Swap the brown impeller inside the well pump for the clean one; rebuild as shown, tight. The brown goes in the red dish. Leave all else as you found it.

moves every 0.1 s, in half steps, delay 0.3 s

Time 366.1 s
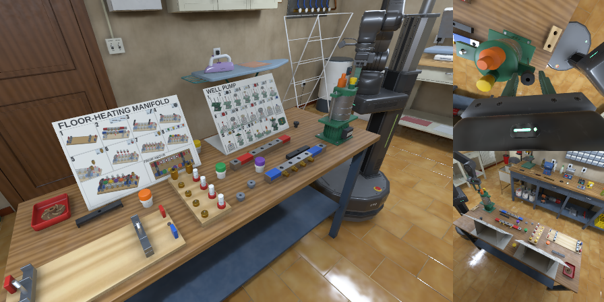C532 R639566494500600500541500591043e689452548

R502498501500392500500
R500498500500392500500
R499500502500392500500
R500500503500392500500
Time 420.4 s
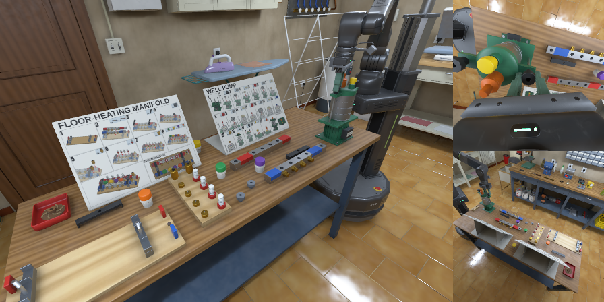C532 R610567474500600500431500428027e671463528

R502498504500602500500
R502498504500604500500
R502498504500604500500
R502498504500604500500
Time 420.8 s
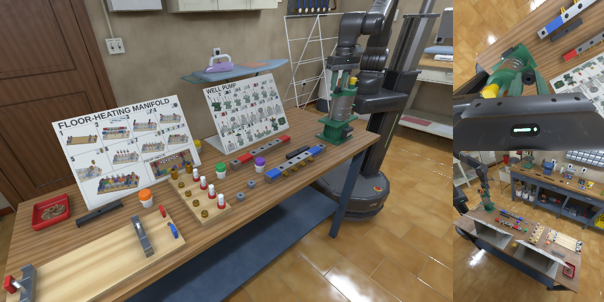C532 R610567474500600500400500497027e671463528

R502498504500604500500
R502498504500604500500
R502498504500604500500
R502498504500604500500
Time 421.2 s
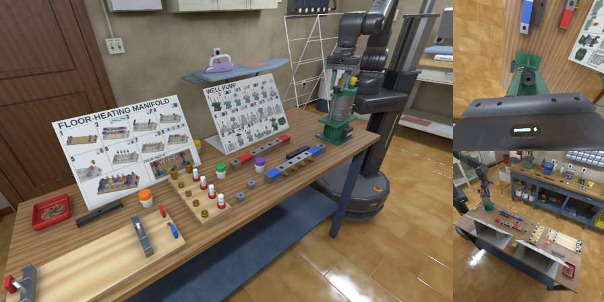C532 R610567474500600500421500561027e671463528

R502498504500604500500
R502498504500604500500
R502498504500606500500
R502498504500606500500
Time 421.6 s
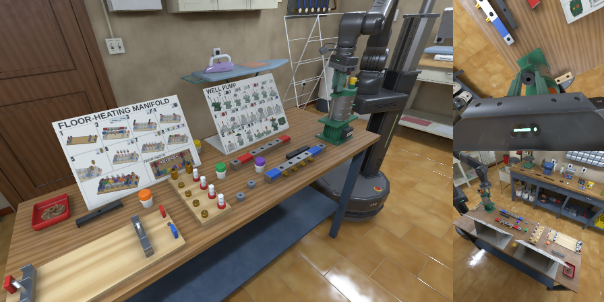C532 R610567474500600500486500599027e671463528

R502498504500606500500
R502498504500600500500
R502498504500564500500
R502498504500526500500
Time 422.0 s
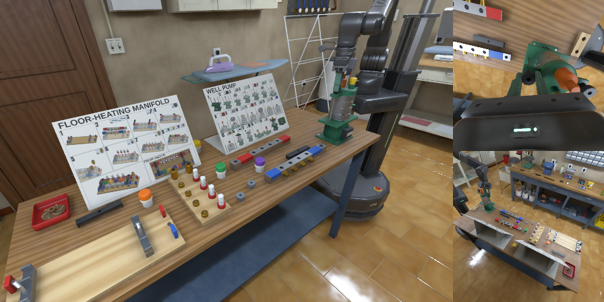C532 R610567474500600500558500581027e671463528

hold
hold
R502498504500502500516
hold
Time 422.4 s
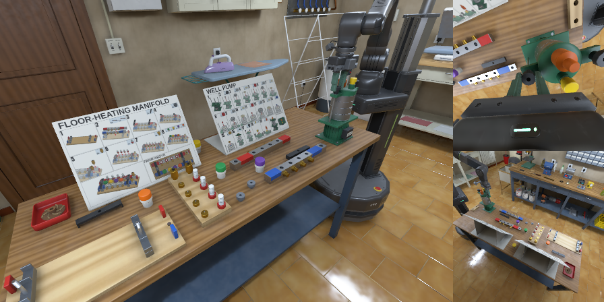C532 R610567474500600500593500538027e671463528

hold
hold
hold
hold
R502494501
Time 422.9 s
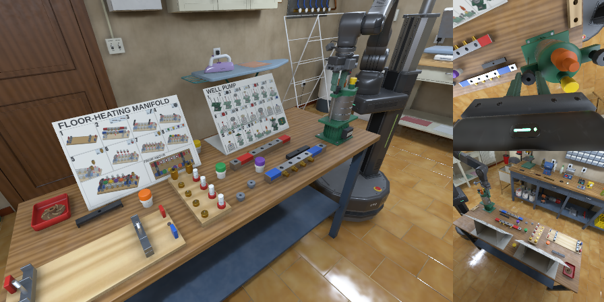C532 R610567474500600500593500537040e671463528

R502472501
R502446501
R504428505500490500500
R510422510500478500500
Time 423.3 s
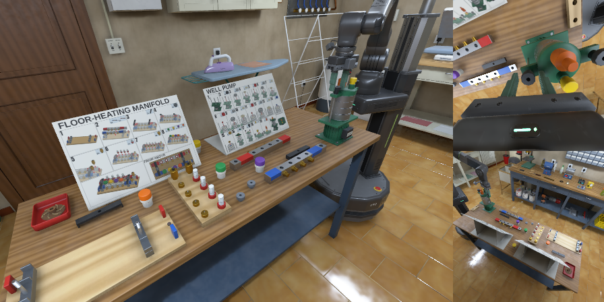C532 R610566474500600500593500537043e671463528

R527440520500472500500
R541462528500466500500
R532482521500438500500
R513494510500408500500
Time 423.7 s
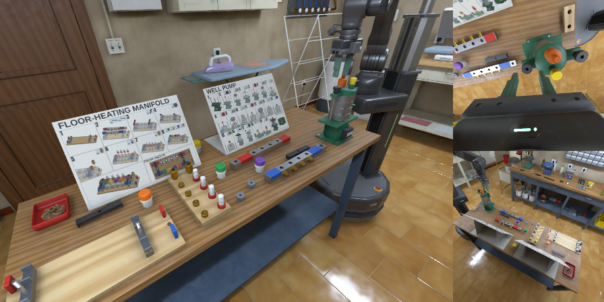C532 R612551475500600500589500546043e674460533

R500500503500392500500
R500500503500390500500
R500498503500390500500
R508500506500394500500
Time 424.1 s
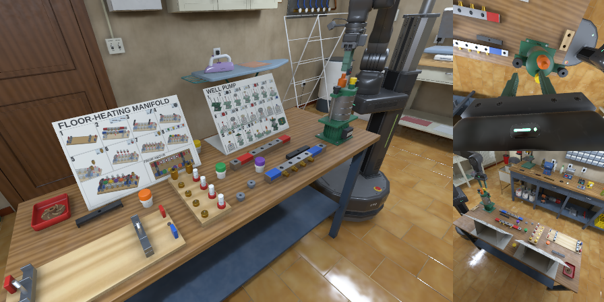C532 R617548478500600500552500585043e679456539

R537502528500424500500
R568506549500456500500
R583514560500470500500
R578524556500472500500
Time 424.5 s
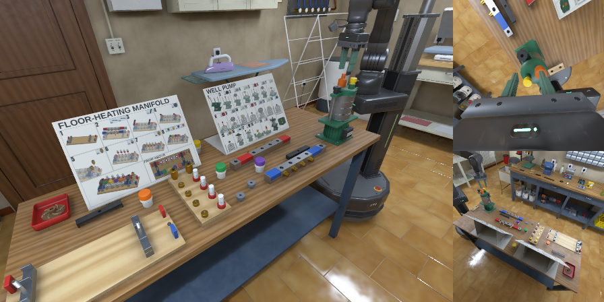C532 R617548479500600500484500599043e680456539

R562532544500472500500
R546538532500476500500
R526546519501486498500
R510550507
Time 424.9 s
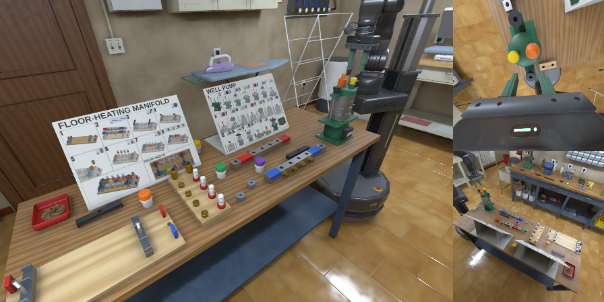C532 R635552491500600500454500589043e689451550

R502544501
R499532502
R500520503
R500510503
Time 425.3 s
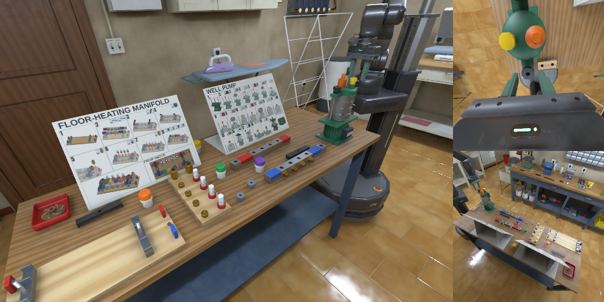C532 R639563494500600500446500584043e691451551

hold
hold
R502498501499500502460
R502498501499500502460
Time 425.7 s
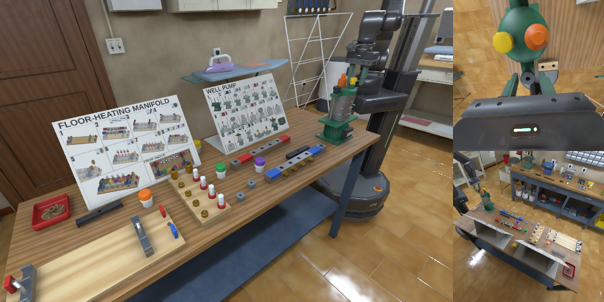C532 R639567494500600500446500584043e689452548

R499498502500500500460
R499500502500500500470
hold
hold
hold
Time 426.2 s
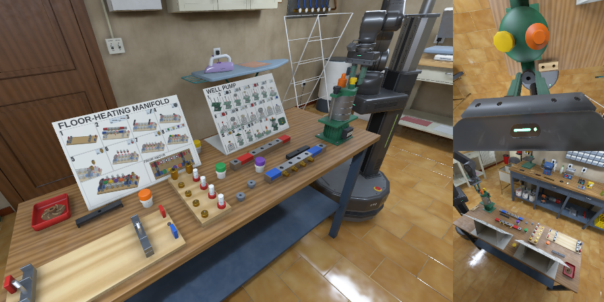C532 R640566494500600500446500584027e689452548

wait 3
R499500502500546500500
R499500502500592500500
R498500503500610500500
R498500503500612500500
R498498503500614500500
R499498504500614500500
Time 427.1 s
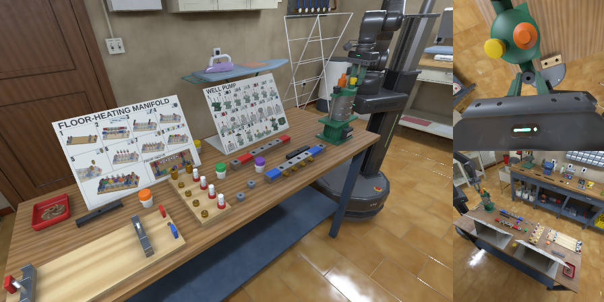C532 R640566494500600500466500594027e689452548

R499498504500616500500
R498498506500608500500
R498498506500570500500
hold
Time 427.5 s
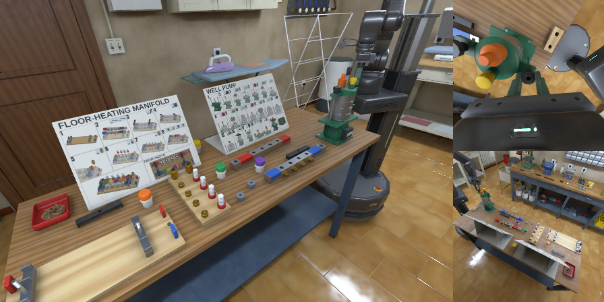C532 R639567493500600500554500584027e689452548

R500498507500510500500
hold
hold
R500498507500504500516
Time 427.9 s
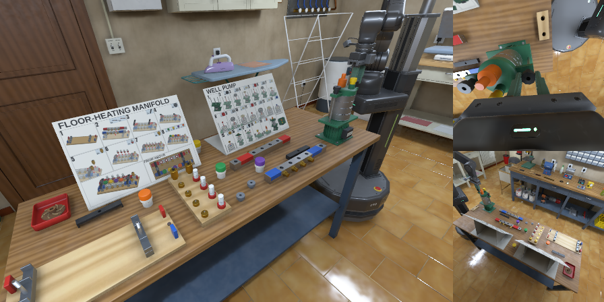C532 R639567493500600500587500549027e689452548

hold
hold
hold
R502494501
R501474498
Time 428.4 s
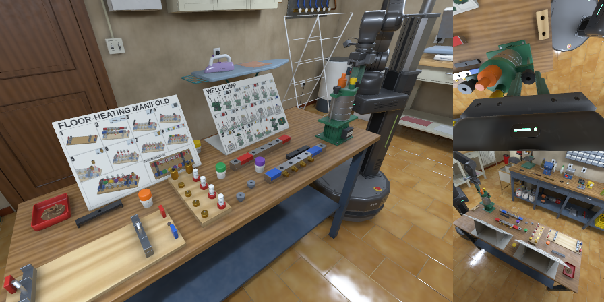C532 R639567493500600500588500548027e689452548

R500448500
R500424503
R502410497500500500540
R505410476500500500540
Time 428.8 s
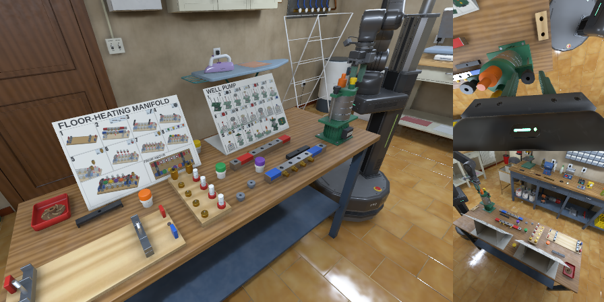C532 R639564494500600500588500547043e690451550

R508418453500500500540
R509434442501500498540
R511446443501500498540
R509462454500500500539
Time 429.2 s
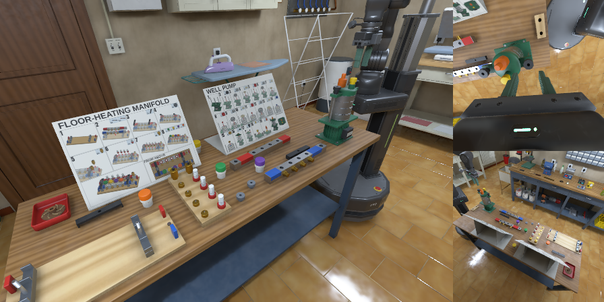C532 R640548493500600499589500547043e694450556

R506472469
R502486487
hold
hold
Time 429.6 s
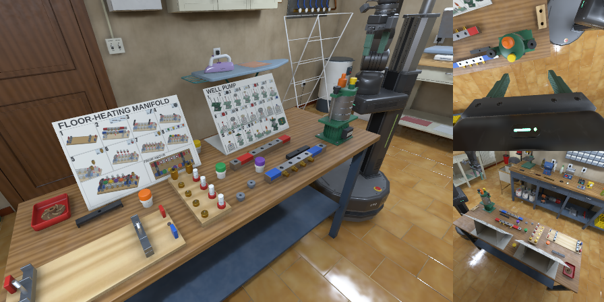C532 R642534480500600500588500547087e694450552

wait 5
R499500502
hold
hold
R500498503
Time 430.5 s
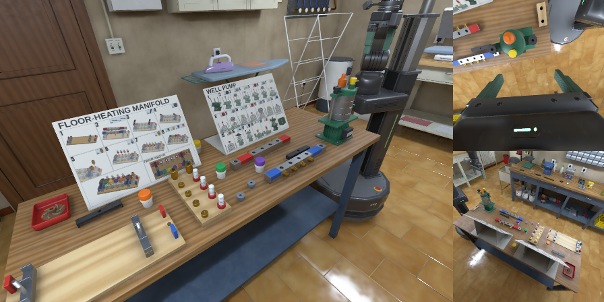C532 R642532478500600500588500547110e694451551

hold
hold
hold
hold
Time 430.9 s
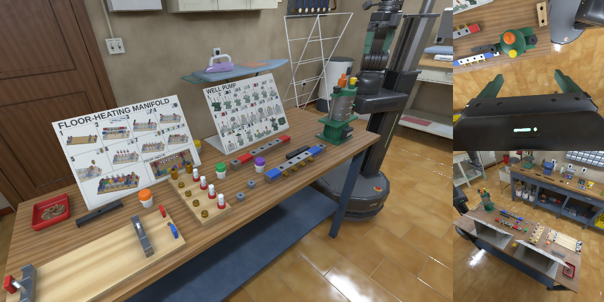C532 R642532478500600500588500547110e693451551

hold
hold
hold
hold
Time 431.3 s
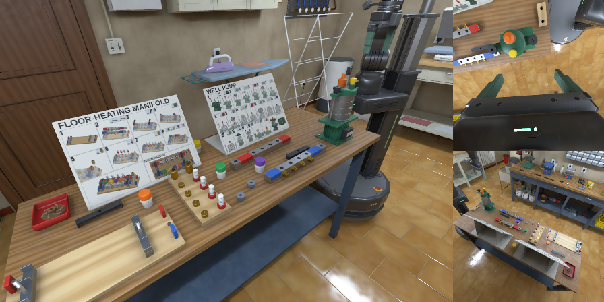C532 R642532478500600500588500547110e693451551

done
